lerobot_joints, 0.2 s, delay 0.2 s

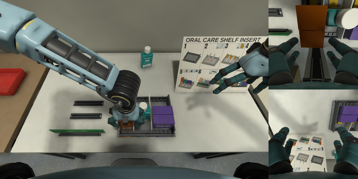R joints 110 85 -92 128 102 -103 -46, 352 -323 1151, 0 0 -100, -1 100 0, 108, tips 19 -62 131, 19 62 132, -19 61 131, -19 -60 131. L joints 117 14 -120 128 -81 59 14, 288 27 1014, 1 3 -100, 0 -100 -3, 67, tips 19 41 131, 19 -41 131, -19 -43 131, -19 43 131. Torso joints 796. Base. Head 0 57. Camera 122 -3 1483, 54 0 -84, 0 -100 0
{"right_j1.pos": 109.7, "right_j2.pos": 85.0, "right_j3.pos": -92.4, "right_j4.pos": 128.0, "right_j5.pos": 102.0, "right_j6.pos": -102.7, "right_j7.pos": -46.1, "right_grip.pos": 97, "right_thumb_x.pos": 18.6, "right_thumb_y.pos": -61.9, "right_thumb_z.pos": 131.3, "right_index_x.pos": 18.6, "right_index_y.pos": 62.2, "right_index_z.pos": 131.5, "right_middle_x.pos": -18.6, "right_middle_y.pos": 60.8, "right_middle_z.pos": 131.3, "right_ring_x.pos": -18.6, "right_ring_y.pos": -60.2, "right_ring_z.pos": 131.1, "left_j1.pos": 116.9, "left_j2.pos": 14.3, "left_j3.pos": -119.5, "left_j4.pos": 128.0, "left_j5.pos": -81.2, "left_j6.pos": 59.3, "left_j7.pos": 14.4, "left_grip.pos": 60, "left_thumb_x.pos": 18.8, "left_thumb_y.pos": 41.5, "left_thumb_z.pos": 130.8, "left_index_x.pos": 18.6, "left_index_y.pos": -41.3, "left_index_z.pos": 131.1, "left_middle_x.pos": -18.6, "left_middle_y.pos": -43.0, "left_middle_z.pos": 130.8, "left_ring_x.pos": -18.6, "left_ring_y.pos": 42.7, "left_ring_z.pos": 130.8, "t1.pos": 796.4, "forward.pos": 0.0, "left.pos": 0.0, "turn_left.pos": 0.0, "pan.pos": 0.0, "tilt.pos": 57.0}

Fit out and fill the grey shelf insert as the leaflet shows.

{"right_j1.pos": 103.7, "right_j2.pos": 64.8, "right_j3.pos": -94.4, "right_j4.pos": 116.3, "right_j5.pos": 98.6, "right_j6.pos": -94.8, "right_j7.pos": -43.2, "right_grip.pos": 97, "right_thumb_x.pos": 18.6, "right_thumb_y.pos": -61.9, "right_thumb_z.pos": 131.3, "right_index_x.pos": 18.6, "right_index_y.pos": 62.4, "right_index_z.pos": 131.4, "right_middle_x.pos": -18.6, "right_middle_y.pos": 61.2, "right_middle_z.pos": 131.2, "right_ring_x.pos": -18.6, "right_ring_y.pos": -59.5, "right_ring_z.pos": 131.2, "left_j1.pos": 125.2, "left_j2.pos": 34.1, "left_j3.pos": -118.2, "left_j4.pos": 136.2, "left_j5.pos": -74.2, "left_j6.pos": 67.2, "left_j7.pos": 1.6, "left_grip.pos": 59, "left_thumb_x.pos": 18.9, "left_thumb_y.pos": 41.2, "left_thumb_z.pos": 130.8, "left_index_x.pos": 18.6, "left_index_y.pos": -41.9, "left_index_z.pos": 131.5, "left_middle_x.pos": -18.6, "left_middle_y.pos": -43.2, "left_middle_z.pos": 130.8, "left_ring_x.pos": -18.6, "left_ring_y.pos": 43.0, "left_ring_z.pos": 130.8, "t1.pos": 796.4, "forward.pos": -0.1, "left.pos": 0.1, "turn_left.pos": 0.0, "pan.pos": 0.0, "tilt.pos": 57.0}
